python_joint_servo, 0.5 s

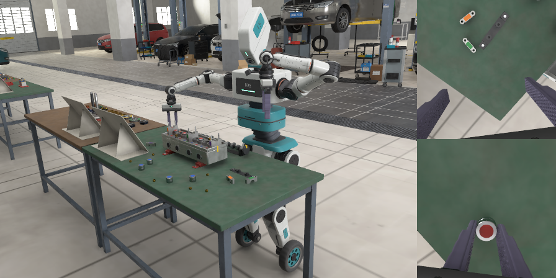R joints 89 108 -101 96 89 -78 -58, 256 -626 67, 1 0 -100, 71 -71 1, 33. L joints 147 63 -119 112 121 -103 2, 356 313 332, 0 0 -100, -70 -71 0, 128. Torso joints 385. Base. Camera 1667 1447 763, -61 -73 -30, -76 65 -5
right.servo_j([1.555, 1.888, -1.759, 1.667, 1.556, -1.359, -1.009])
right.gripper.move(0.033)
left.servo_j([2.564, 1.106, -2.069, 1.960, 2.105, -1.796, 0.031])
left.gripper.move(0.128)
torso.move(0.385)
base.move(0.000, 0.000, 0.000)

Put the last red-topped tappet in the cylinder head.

right.servo_j([1.599, 1.877, -1.504, 1.920, 1.592, -1.656, -0.878])
right.gripper.move(0.023)
left.servo_j([2.328, 0.879, -2.092, 1.845, 2.028, -1.468, 0.129])
left.gripper.move(0.081)
torso.move(0.386)
